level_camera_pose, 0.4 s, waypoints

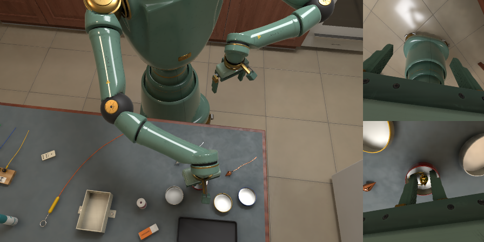R 66 888 227, -1 100 0, -95 0 -31, 24. L 185 831 596, 1 100 1, -88 1 -47, 110. Camera 1683, 1 89 46, 100 -1 0
R516722307499600500405500469024 L546708399501600501412501453110

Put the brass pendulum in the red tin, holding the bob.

R516721307500600500405500469029
